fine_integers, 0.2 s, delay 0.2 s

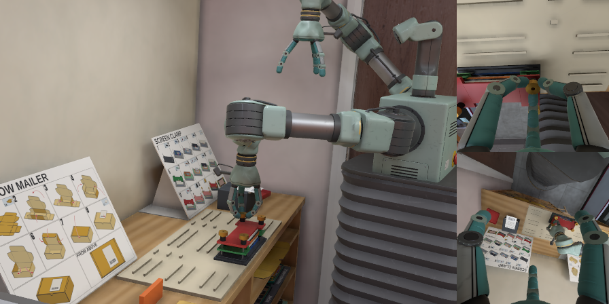R 382 1 512, 0 0 -100, 0 100 0, 142, tips 0 -82 147, 71 41 147, -71 41 147. L 450 219 88, 0 0 -100, 65 -76 0, 19, tips 0 18 146, 15 -7 146, -16 -8 145. Base. Camera -282 1517 577, 51 -84 -20, -85 -53 6
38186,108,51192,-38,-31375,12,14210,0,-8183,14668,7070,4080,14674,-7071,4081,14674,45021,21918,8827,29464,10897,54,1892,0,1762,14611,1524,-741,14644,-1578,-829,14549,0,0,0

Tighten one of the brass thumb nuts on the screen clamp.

38144,149,51203,-38,-31369,18,14210,0,-8180,14669,7068,4079,14675,-7068,4079,14675,44927,22034,8885,31485,-1083,48,404,0,737,14149,210,20,13941,-282,-517,13947,-4,-2,1
